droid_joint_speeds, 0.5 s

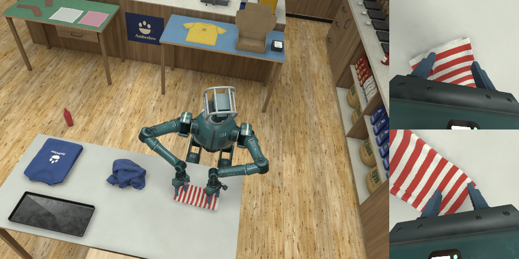R joints 113 42 -117 114 -94 61 26, 473 -142 851, 31 12 -94, 70 -70 14, 56. L joints 107 21 -108 103 84 -81 -42, 477 74 849, 29 15 -94, 81 -57 16, 76. Torso joints 266. Base. Camera 1462 -1 2618, -66 -7 -75, -18 98 7

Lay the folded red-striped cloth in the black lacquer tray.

[0.00, 0.04, -0.05, 0.24, -0.59, 0.00, 1.05, 0.49, 0.07, 0.01, -0.12, 0.21, -0.38, 0.09, -0.34, 0.34, 0.000, 0.000, 0.000, 0.000]
